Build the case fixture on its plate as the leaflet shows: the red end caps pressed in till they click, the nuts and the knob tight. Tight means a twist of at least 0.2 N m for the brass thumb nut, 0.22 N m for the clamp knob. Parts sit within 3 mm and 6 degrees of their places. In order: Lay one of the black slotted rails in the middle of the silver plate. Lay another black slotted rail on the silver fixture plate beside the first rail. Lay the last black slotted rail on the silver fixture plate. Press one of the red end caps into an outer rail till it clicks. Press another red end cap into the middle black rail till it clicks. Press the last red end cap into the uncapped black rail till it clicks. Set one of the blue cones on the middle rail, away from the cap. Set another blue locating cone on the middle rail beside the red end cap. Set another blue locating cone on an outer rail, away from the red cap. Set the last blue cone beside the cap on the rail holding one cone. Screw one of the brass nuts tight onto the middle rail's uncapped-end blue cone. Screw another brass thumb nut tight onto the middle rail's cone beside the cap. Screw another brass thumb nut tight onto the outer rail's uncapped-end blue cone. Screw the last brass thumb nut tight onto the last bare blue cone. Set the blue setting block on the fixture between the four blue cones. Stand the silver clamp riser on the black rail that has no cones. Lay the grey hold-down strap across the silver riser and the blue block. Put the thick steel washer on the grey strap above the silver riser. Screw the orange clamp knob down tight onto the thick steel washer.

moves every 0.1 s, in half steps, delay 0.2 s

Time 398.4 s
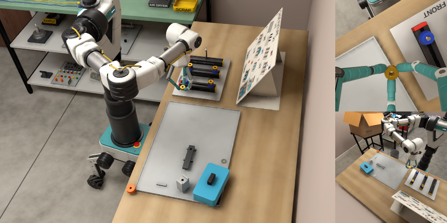C546 R490820589500600499595501531019t500485699i514508699m487508699e443741515

R517498566499466498500
R508496535499480498500t500510497i485491494m515491494
R503496516
R499498504502498499500
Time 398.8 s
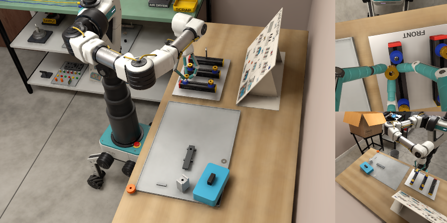C546 R495820606499600500581501559019t500485698i514509699m486509699e456741527

Ri485492495
hold
hold
R495500504
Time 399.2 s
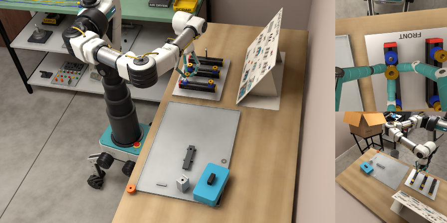C546 R495820607500600500578500562019t500485699i514509699m486509699e457742528

R493504505
R491506505
R491508505
R489508506
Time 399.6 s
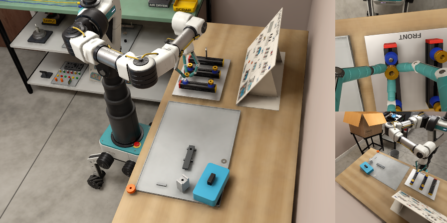C546 R495820608500600500578500562019t500485699i514509699m486509699e457742528

R489508506
R489506506
R491508505
R493508505
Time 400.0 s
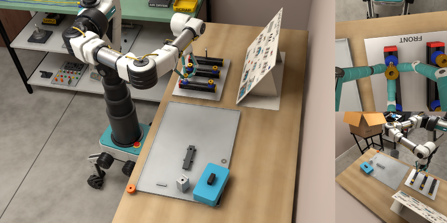C546 R493822608500600500578500562019t500485699i514509699m486509699e457743528

R495510504
R497510503
R499512503
R499512503
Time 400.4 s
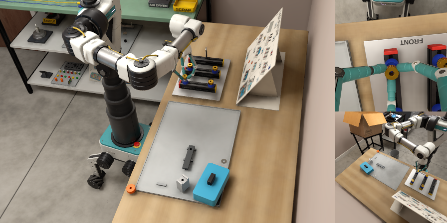C546 R492824608500600500578500562019t500485699i514509699m486509699e457744527

R499512503
hold
R499498503t500511497i483492494m517492494
Rt500512496i482491493m518491493
